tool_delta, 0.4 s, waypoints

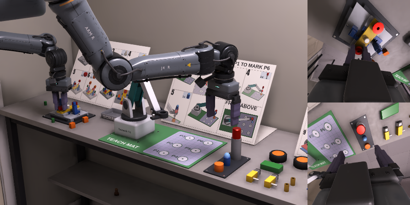R 207 568 1478, 0 100 0, 63 0 -77, 94. L -404 675 1921, 0 100 0, 97 0 -24, 24. Base. Camera 732, -1 33 94, 100 3 0

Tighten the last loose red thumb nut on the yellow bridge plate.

R500500500 L500500500500500547491 B500500500
